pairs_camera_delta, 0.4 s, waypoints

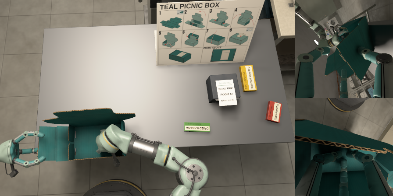R -182 194 979, -29 24 93, -95 -21 -24, 15, tips 0 -14 146, 14 8 147, -14 8 147. L -399 189 861, 97 -11 22, -18 28 94, 80, tips 0 49 147, 42 -24 146, -41 -24 147. Base. Camera 1016, 0 -25 -97

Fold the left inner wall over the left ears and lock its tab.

R: position x=+0 y=+3 z=+10 rotation rx=-0.5 ry=-0.2 rz=-0.1 grip=+12 thumb thumb_x=+0 thumb_y=-17 thumb_z=+6 index index_x=+0 index_y=+0 index_z=+0 middle middle_x=-1 middle_y=+0 middle_z=+0 | L: position x=+30 y=-25 z=-15 rotation rx=+2.0 ry=+11.2 rz=-2.4 grip=-1 thumb thumb_x=+0 thumb_y=-1 thumb_z=+0 index index_x=+0 index_y=-1 index_z=+1 middle middle_x=+0 middle_y=+0 middle_z=+0 | base forward=+0 left=+0 turn_left=+0.0
